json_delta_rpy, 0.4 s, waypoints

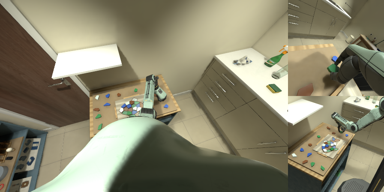R 556 -260 87, 1 0 -100, -73 -68 -1, 16, tips 20 32 148, 20 81 150, 8 52 81, -13 49 72. Base. Camera 98 -12 936, 52 -9 -85, -17 -99 0

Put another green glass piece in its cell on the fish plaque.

{"arm": {"position": {"x": -15.5, "y": 82.7, "z": 4.3}, "rotation": {"roll": 0.1, "pitch": 0.3, "yaw": 25.8}, "grip": 0.01, "thumb": {"thumb_x": 0.7, "thumb_y": 6.7, "thumb_z": -1.2}, "index": {"index_x": 0.2, "index_y": -5.9, "index_z": -1.8}, "middle": {"middle_x": 0.0, "middle_y": 1.1, "middle_z": -5.0}, "ring": {"ring_x": 0.0, "ring_y": 1.8, "ring_z": -4.6}}, "base": {"forward": 0.0, "left": 0.0, "turn_left": 0.1}}
